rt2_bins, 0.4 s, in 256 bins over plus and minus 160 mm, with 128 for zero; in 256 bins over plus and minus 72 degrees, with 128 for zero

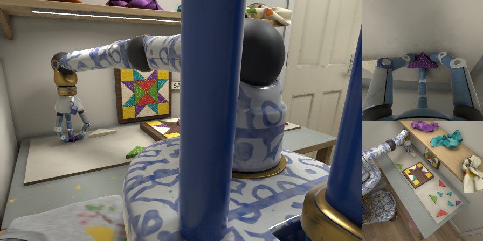R 660 228 27, 0 0 -100, 41 91 0, 39, tips 0 -27 147, 24 14 147, -23 14 147. Base. Camera -238 275 339, 84 -45 -29, -47 -88 2

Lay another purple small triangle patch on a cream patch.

0 128 128 128 128 128 128 231 128 137 128 120 123 128 133 125 127 128 128 128
